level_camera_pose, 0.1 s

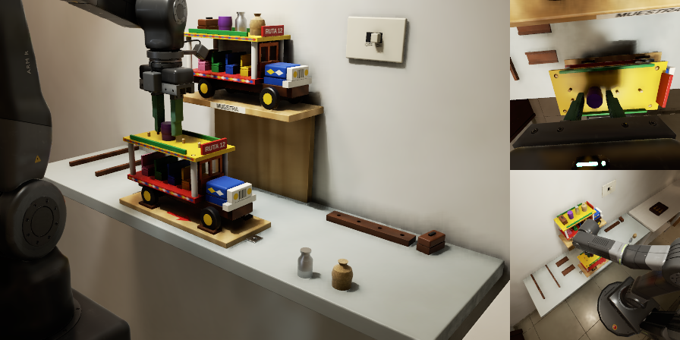R -173 249 1017, -1 100 0, 76 1 -65, 40. Base. Camera 1222, 0 32 95, 100 -1 0
R457562504499600500576501435040 B500500500

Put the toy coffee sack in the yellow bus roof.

hold
